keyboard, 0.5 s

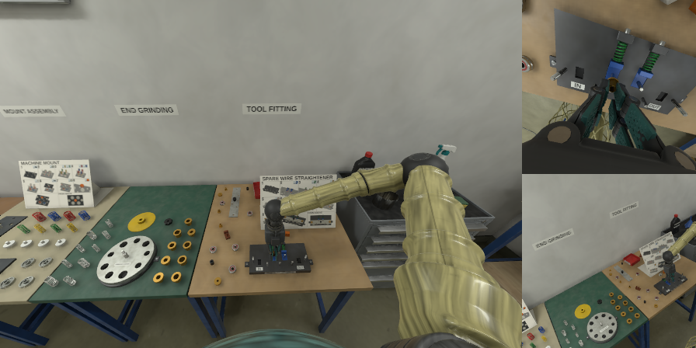R 57 738 423, 0 98 -21, 100 0 3, 12. Base. Head -17 36. Camera 1700, 0 58 81, 100 0 0

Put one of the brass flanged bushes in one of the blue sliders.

> a1 f7 k1 q1 x12
